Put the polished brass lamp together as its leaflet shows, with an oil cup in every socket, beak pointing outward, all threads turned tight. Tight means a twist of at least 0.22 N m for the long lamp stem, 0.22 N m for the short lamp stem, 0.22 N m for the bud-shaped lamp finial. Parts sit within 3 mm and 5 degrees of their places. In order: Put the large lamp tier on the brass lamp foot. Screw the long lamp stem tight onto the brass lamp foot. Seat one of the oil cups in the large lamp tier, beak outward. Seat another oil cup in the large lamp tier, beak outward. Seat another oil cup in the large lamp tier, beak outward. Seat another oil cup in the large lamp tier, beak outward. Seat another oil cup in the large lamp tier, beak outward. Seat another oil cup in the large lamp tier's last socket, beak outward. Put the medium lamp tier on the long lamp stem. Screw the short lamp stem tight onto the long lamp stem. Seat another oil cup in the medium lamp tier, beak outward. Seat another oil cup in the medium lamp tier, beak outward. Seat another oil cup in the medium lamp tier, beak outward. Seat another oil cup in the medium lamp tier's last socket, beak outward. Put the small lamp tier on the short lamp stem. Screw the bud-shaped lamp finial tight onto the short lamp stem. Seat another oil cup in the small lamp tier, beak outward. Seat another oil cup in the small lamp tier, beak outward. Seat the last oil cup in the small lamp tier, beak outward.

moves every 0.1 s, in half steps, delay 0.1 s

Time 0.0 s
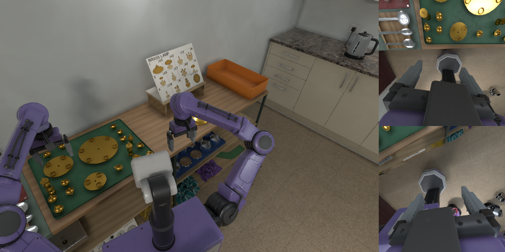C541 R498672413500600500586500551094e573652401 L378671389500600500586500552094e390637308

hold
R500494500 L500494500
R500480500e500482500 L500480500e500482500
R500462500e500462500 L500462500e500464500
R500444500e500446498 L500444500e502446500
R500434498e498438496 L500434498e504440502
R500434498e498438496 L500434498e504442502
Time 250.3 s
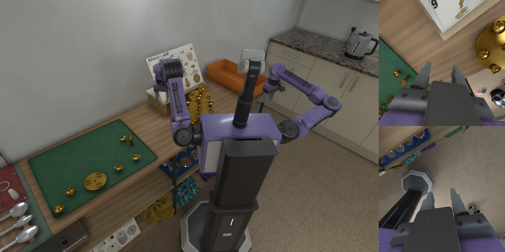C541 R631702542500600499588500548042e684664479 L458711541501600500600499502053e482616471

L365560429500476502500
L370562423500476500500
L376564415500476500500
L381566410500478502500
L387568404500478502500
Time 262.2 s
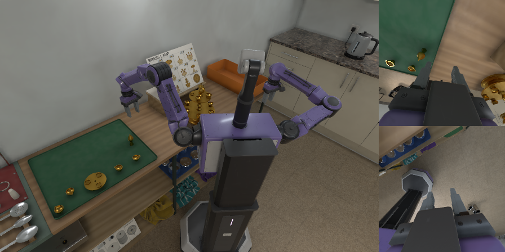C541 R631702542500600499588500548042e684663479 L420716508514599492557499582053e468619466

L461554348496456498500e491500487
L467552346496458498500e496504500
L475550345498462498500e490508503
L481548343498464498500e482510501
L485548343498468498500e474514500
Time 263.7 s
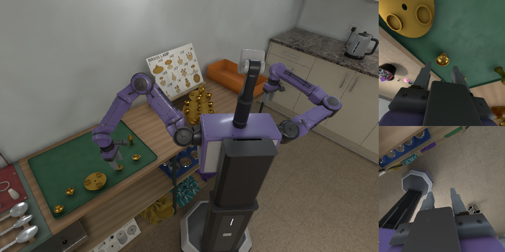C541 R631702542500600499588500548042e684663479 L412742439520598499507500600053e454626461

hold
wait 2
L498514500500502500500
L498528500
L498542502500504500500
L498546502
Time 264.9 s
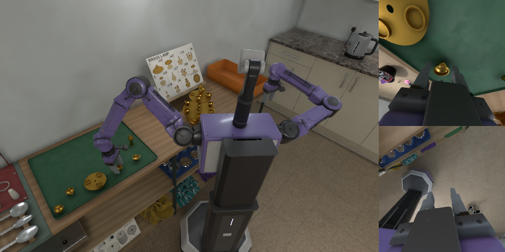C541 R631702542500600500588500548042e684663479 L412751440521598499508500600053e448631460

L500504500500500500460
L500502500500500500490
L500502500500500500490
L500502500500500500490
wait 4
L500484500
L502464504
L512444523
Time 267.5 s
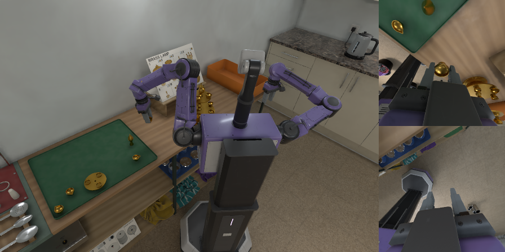C541 R631702542500600500588500548042e684663479 L452712506520598496517501598036e505616473

L611458626500506498500e540508503
L613460624500506498500e520504501
L615464622502506498500e500500500
L619466620502506498500e490502505
L623468620502506498500e483506513
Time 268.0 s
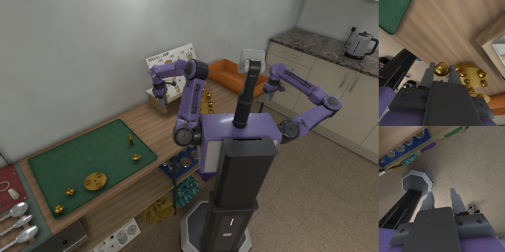C541 R631702542500600499588500548042e684663479 L474705531520598494522501598036e510617474

L625470618502506498500e488516527
L626474615502506498500e486522535
L624480610e495530544
L615484596502504498500e497534546
L598488581e493534543
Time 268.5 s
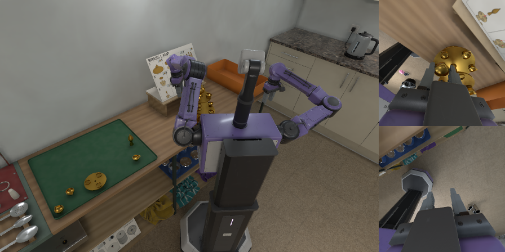C541 R631702542500600500588500548042e684663479 L498700554519598493525502597036e509622481

L576492561504502498500e494528534
L553494544e496522524
L530494526
L515496513
hold
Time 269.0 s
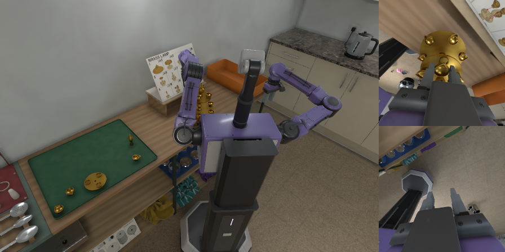C541 R631702542500600500588500548042e684663479 L511698564520598494527500596036e508626486

L502498502500500500500
L500500500
hold
L500506500
L502518500
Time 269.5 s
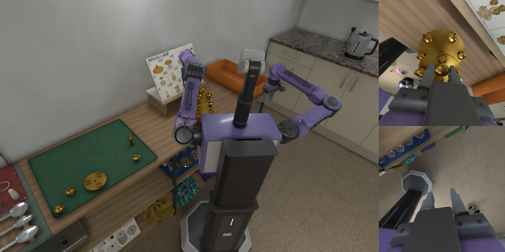C541 R631702542500600499588500548042e684663479 L511698564520598494527500596036e508626486

L504528500
L504532500
L502528500
L502522500
L500516498
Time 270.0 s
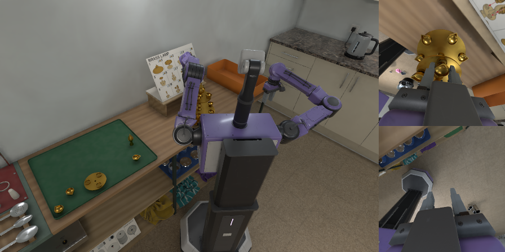C541 R631702542500600499588500548042e684663479 L512704564520598494527500596036e509627487

hold
hold
hold
hold
hold
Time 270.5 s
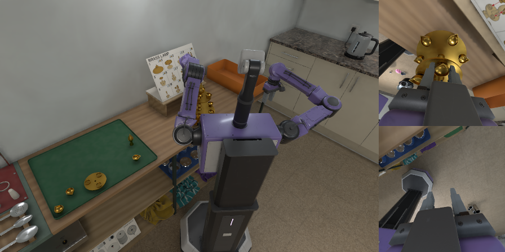C541 R631702542500600499588500548042e684664479 L512705564520598494527500596036e509628487

L502498500500502500510
hold
L500494500
L500490500500500500500
L498478500
L496466498
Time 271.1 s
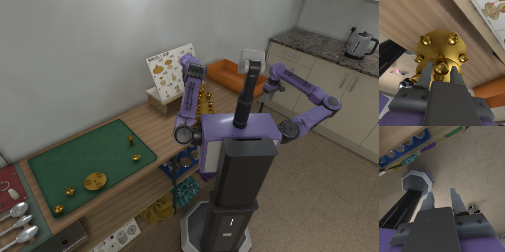C541 R631702542500600499588500548042e684663479 L512705564520598494528500596046e509627487

L483456493
L465456484
L429466467502500502500
L396478449
L369490433502498504500
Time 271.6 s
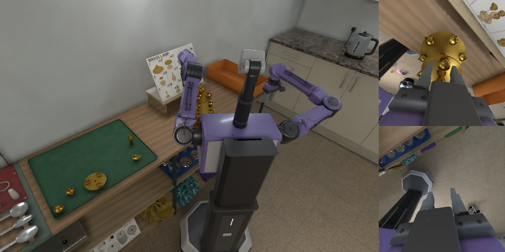C541 R631702542500600499588500548042e684664479 L506697561519598495527500596046e505622482

L356500422500498504500e461462455
L352508414500498506500e463466455
L351514408498498506500e461472457
L353518404500498506500e459474457
L355522400500498506500
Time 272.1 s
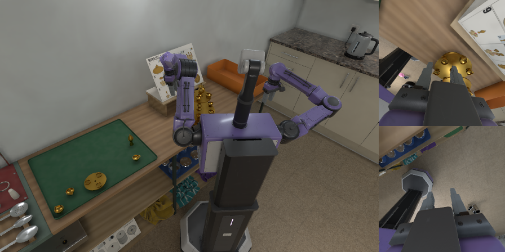C541 R631702542500600499588500548042e684663479 L480697547517598496526499597046e499616475

L358524396500498506500
L362528391500498506500
L366532387501498508500
L370534385501496508500e460492467
L375538381501496508500e481498487
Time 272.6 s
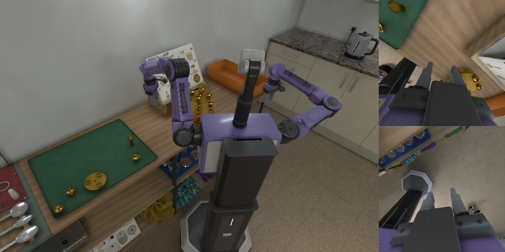C541 R631702542500600499588500548042e684663479 L449702524513599498524499597046e487612464

L379540376501496508500e499506512
L383542374501498508500e498510522
L387542372501498508500e486514527
L391546369501498508500e467514514
L396550365499498508500e450514504
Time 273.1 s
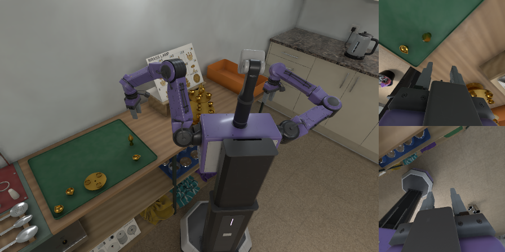C541 R631702542500600499588500548042e684663479 L426711500509600499522499597046e484614467

L400552361499498508500e442518502
L404554358499498508500e433520495
L410556356501498508500e425522485
L416560356501498508500e421528486
L419562353501498508500e416532478
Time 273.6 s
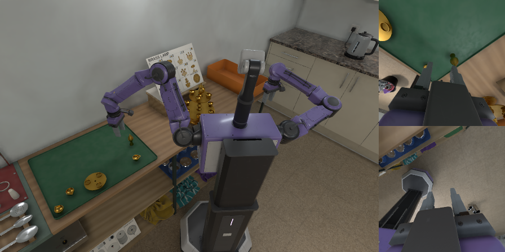C541 R631702542500600499588500548042e684663479 L407721472505600500521499598046e470618464

L423564353499498508500e416540480
L428562355499498508500e414544472
L434562356498498506500e416550472
L443556370498498506500e424552473
L454550387e436548472
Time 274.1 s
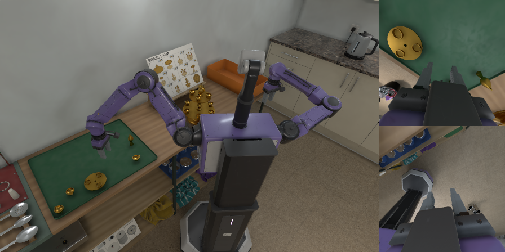C541 R631702542500600499588500548042e684663479 L393734443502600500520499598046e453626458

L466536416e453540483
L478524441e468532494
L486512467e482520503
Le492512505
hold
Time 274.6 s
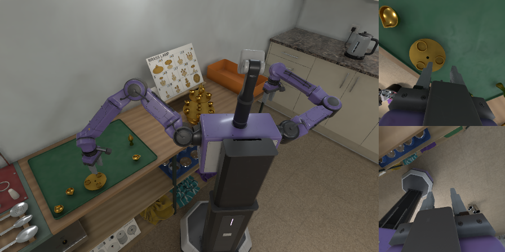C541 R631702542500600500588500548042e684663479 L387740429500600500519500598046e446632456

hold
L500500500
hold
L500508500
L500524498502502500500
L500540496502504500500
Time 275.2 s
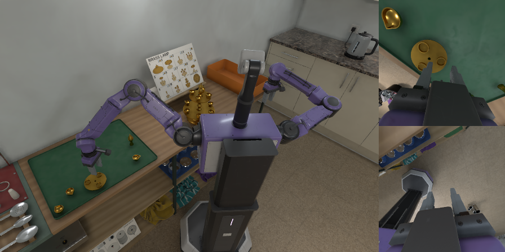C541 R631702542500600500588500548042e684664479 L387741429500600500519500598046e446633457

L500552496
L500552498
L500544498
L502530500
L500516500
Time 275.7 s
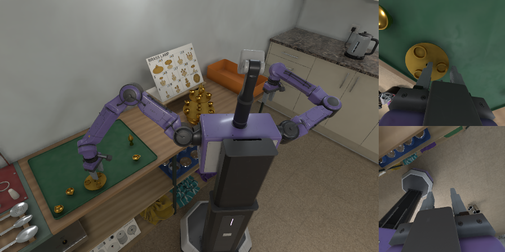C541 R631702542500600499588500548042e684664479 L387751428500600500521499598046e441637454

hold
L500502500
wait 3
L500500500
hold
L500500500500500500460
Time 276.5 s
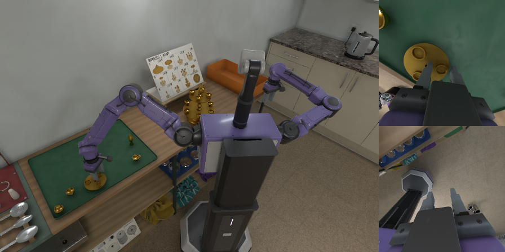C541 R631702542500600499588500548042e684664479 L387751428500600500521500598046e441638454

L500500500500500500460
L500500500500500500471
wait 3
L500480500
L500462506
L502442530
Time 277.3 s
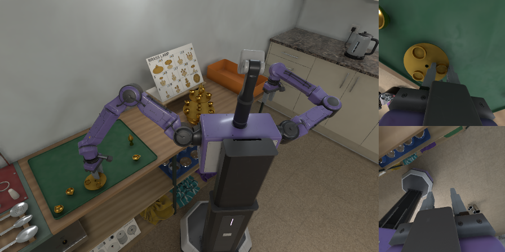C541 R630702542500600499588500548042e684664479 L387750428500600501521499598029e442637454

L506432560498502502500
L513422599498504502500
L517420629498506500500e569462569
L522422647498510500500e577466573
L527426654500512500500e579472571
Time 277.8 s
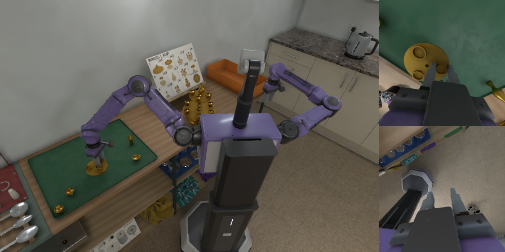C541 R631702542500600500588500548042e684663479 L389735447500600500523500597029e453629465

L533428656500514500500
L539426656500516500500
L545426655500518500500
L551428655500522500500
L559428652500524500500
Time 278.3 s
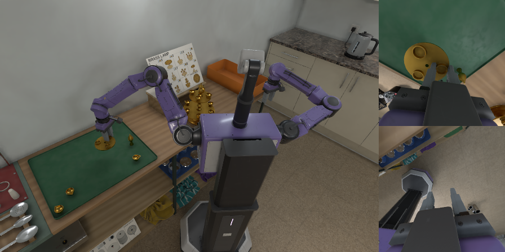C541 R631702542500600499588500548042e684663479 L396722478500600500534500594029e469624475

L567428648500528500500e576488531
L574428645500532500500
L582430641500538500500
L590432636500544500500
L598432631500548500500
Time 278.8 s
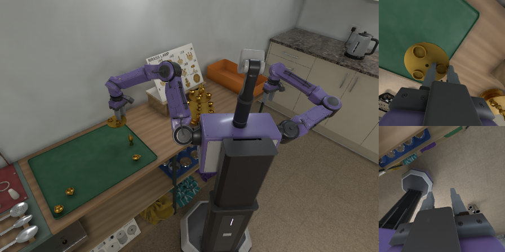C541 R631702542500600499588500548042e684663479 L409710505500600500552500586029e481622479

L605432625500554500500e566492503
L615434618500560500500
L624436610500566500500
L631438601500572500500
L641442592500578500500
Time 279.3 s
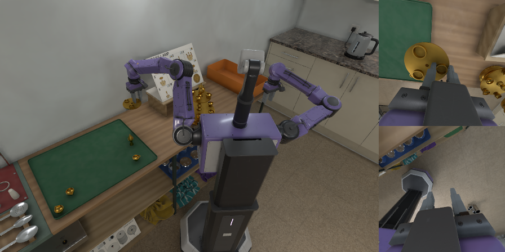C541 R631702542500600499588500548042e684663479 L431698529500600500581500559029e494620480

L646444582500582500500e561490484
L654446573502586500500e563492484
L657450565502590500500
L662454557500592500500
L666456546500594500500e534486468
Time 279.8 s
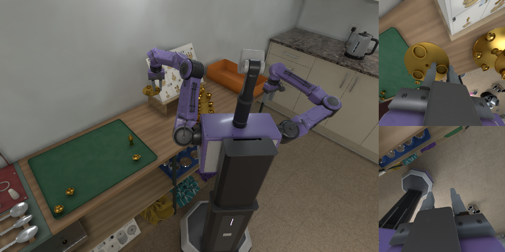C541 R631702542500600499588500548042e684663479 L464687546500600500600500499029e508618476

L669460538500594500500e516482465
L671462530502592500500e505480464
L672466522502590500500e498482470
L674468516502586500500e490486477
L671470508502582500500e491490487
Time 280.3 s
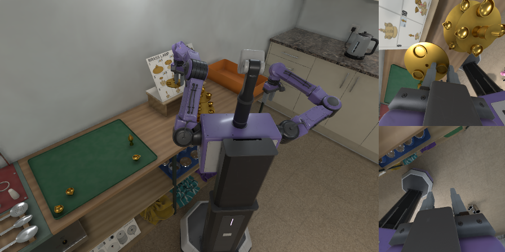C541 R631702542500600499588500548042e684663479 L497681552500600499580500441029e510615470

L665472504502574500500e494496494
L646476498502560500500e498500500
L622480495502546498500e496502506
L590486496502528498500e498502506
L560488498
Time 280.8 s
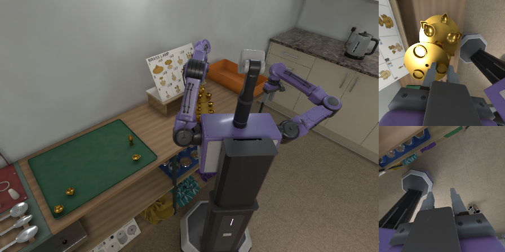C541 R631702542500600499588500548042e684663479 L525678552500600499551499414029e510615470

L534492498
hold
hold
hold
hold
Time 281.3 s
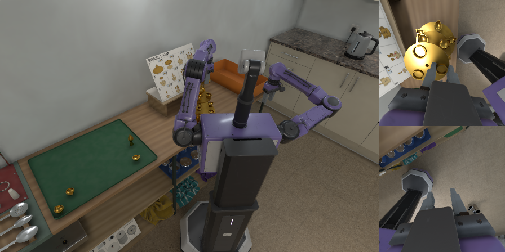C541 R631702542500600499588500548042e684663479 L530677552501600500549499413029e510615471

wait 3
L498494500
L498494500502500502500
hold
hold
L500496498
hold
L500498498
L500506498
